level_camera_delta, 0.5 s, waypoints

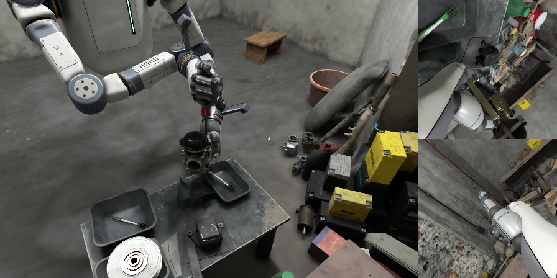R 47 289 530, 89 4 -45, -45 0 -89, 0, tips 66 95 80, 22 44 72, 5 43 73, -11 39 72, -29 49 76. L -20 514 539, -31 -28 -91, -12 -94 32, 51, tips 13 -12 125, 23 -70 125, 5 -86 126, -17 -84 122, -26 -76 109. Camera 916, -1 64 77, 100 2 0

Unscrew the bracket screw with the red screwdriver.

R501501500499500501500t498501500i500501497m499501497r500501497l500499499 L501498501502500501485t502471494i498512498m499515498r504504500l497502500
